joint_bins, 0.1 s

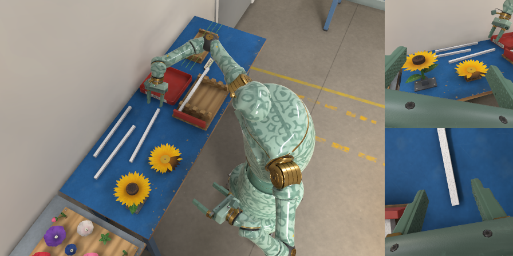R joints -27 96 39 100 -87 73 -65, 526 -432 98, 29 38 -88, 79 -61 0, 60. L joints 31 45 25 136 -96 77 -55, 458 228 313, 51 -86 -7, -83 -47 -31, 110. Torso joints 164. Base. Camera 622 754 1621, -13 -53 -84, -96 29 -4

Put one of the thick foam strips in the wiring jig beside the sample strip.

127 125 128 128 131 124 126 140 128 128 128 128 128 128 128 255 128 128 128 128
